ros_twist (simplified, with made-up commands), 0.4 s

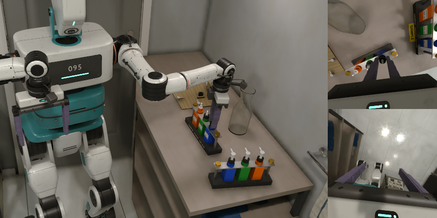R 333 -168 257, 0 0 -100, 0 -100 0, 128. L 352 506 122, 0 0 -100, 91 -41 0, 30. Base. Camera 1310 -381 1088, -67 45 -58, 49 87 10

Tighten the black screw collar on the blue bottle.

right_twist: {linear: {x: 0.000, y: 0.000, z: 0.000}, angular: {x: 0.00, y: 0.00, z: 0.00}}
right_gripper: {position: 0.128}
left_twist: {linear: {x: 0.002, y: -0.001, z: -0.001}, angular: {x: 0.00, y: 0.00, z: 2.06}}
left_gripper: {position: 0.030}
cmd_vel: {linear: {x: 0.000, y: 0.000}, angular: {z: 0.000}}
